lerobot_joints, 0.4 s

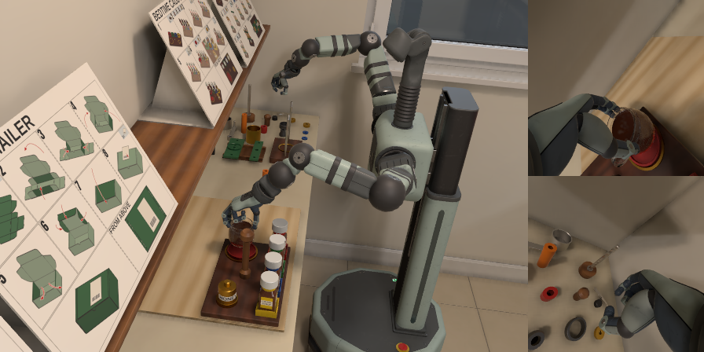R joints 163 41 21 100 69 -8 -8, 488 -428 151, 0 0 -100, 70 -72 0, 13, tips 14 22 90, 14 57 91, 5 37 62, -8 34 55. L joints 158 69 37 96 65 -8 -67, 496 436 108, 0 0 -100, -100 1 0, 57, tips 13 -5 105, 20 -75 106, 5 -75 105, -9 -36 47. Torso joints 533. Base. Camera 330 1644 977, 8 -86 -51, -99 -13 6
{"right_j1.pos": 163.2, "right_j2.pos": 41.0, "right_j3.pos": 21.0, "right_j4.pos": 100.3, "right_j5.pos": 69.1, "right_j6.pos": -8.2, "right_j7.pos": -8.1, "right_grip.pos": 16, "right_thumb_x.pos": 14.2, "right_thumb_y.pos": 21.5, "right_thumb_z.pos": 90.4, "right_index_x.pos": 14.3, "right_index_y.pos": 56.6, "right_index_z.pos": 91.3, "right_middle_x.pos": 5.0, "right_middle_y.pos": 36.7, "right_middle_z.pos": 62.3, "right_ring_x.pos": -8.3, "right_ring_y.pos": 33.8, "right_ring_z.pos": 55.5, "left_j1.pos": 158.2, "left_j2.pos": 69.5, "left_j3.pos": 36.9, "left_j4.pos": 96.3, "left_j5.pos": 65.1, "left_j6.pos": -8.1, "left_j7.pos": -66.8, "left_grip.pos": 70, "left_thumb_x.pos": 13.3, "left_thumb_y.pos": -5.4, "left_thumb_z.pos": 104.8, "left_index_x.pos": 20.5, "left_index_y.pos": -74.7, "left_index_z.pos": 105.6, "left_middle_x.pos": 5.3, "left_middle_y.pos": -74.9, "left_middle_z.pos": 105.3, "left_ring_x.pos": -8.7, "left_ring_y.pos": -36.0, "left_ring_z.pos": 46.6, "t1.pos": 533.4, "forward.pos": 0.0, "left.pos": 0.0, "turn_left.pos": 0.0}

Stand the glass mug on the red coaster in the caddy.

{"right_j1.pos": 163.2, "right_j2.pos": 41.0, "right_j3.pos": 21.0, "right_j4.pos": 100.3, "right_j5.pos": 69.1, "right_j6.pos": -8.2, "right_j7.pos": -8.1, "right_grip.pos": 15, "right_thumb_x.pos": 14.4, "right_thumb_y.pos": 21.9, "right_thumb_z.pos": 90.9, "right_index_x.pos": 14.5, "right_index_y.pos": 56.2, "right_index_z.pos": 91.4, "right_middle_x.pos": 4.9, "right_middle_y.pos": 36.9, "right_middle_z.pos": 62.6, "right_ring_x.pos": -8.3, "right_ring_y.pos": 33.8, "right_ring_z.pos": 55.3, "left_j1.pos": 159.3, "left_j2.pos": 71.6, "left_j3.pos": 36.9, "left_j4.pos": 94.0, "left_j5.pos": 67.4, "left_j6.pos": -8.0, "left_j7.pos": -70.8, "left_grip.pos": 52, "left_thumb_x.pos": 15.0, "left_thumb_y.pos": -36.4, "left_thumb_z.pos": 99.6, "left_index_x.pos": 19.0, "left_index_y.pos": -58.9, "left_index_z.pos": 104.6, "left_middle_x.pos": 5.2, "left_middle_y.pos": -58.1, "left_middle_z.pos": 102.3, "left_ring_x.pos": -8.7, "left_ring_y.pos": -35.6, "left_ring_z.pos": 47.3, "t1.pos": 533.5, "forward.pos": 0.0, "left.pos": 0.0, "turn_left.pos": 0.0}
